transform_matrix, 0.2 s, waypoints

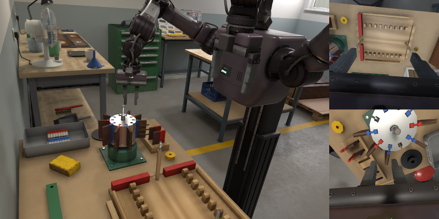R 495 -143 216, 0 0 -100, 93 -37 0, 29. L 375 238 423, 0 0 -100, 0 100 0, 110. Base. Camera 812 688 609, -45 -79 -43, -89 46 9
right matrix: 0.370 0.929 0.003 0.495 0.929 -0.370 0.002 -0.143 0.003 0.002 -1.000 0.216; gripper: 0.029
left matrix: -1.000 0.000 -0.003 0.375 0.000 1.000 -0.001 0.238 0.003 -0.001 -1.000 0.423; gripper: 0.110
base: 0.000 0.000 0.000

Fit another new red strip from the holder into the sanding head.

right matrix: 0.704 0.710 0.000 0.461 0.710 -0.704 0.004 -0.138 0.003 -0.002 -1.000 0.213
left matrix: -1.000 0.000 -0.002 0.374 0.000 1.000 0.000 0.238 0.002 0.000 -1.000 0.424
